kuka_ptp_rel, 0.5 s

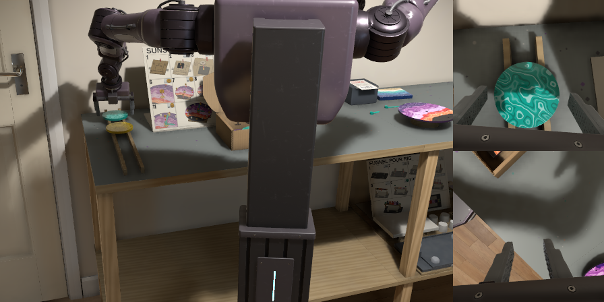R joints 122 41 -121 97 -75 18 67, 536 -229 250, 10 0 -99, 96 -26 10, 39. L joints 80 50 -112 44 -39 11 105, 650 541 42, 41 8 -91, 19 -98 0, 108. Torso joints 795. Base. Camera -1128 79 695, 91 3 -41, 4 -100 2

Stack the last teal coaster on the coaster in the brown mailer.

R: PTP_REL {A1 -0.04, A2 -0.09, A3 0.00, A4 -0.10, A5 0.01, A6 0.03, A7 -0.01}
L: PTP_REL {A1 -1.93, A2 -3.40, A3 -0.20, A4 -5.88, A5 0.90, A6 2.63, A7 -0.40}
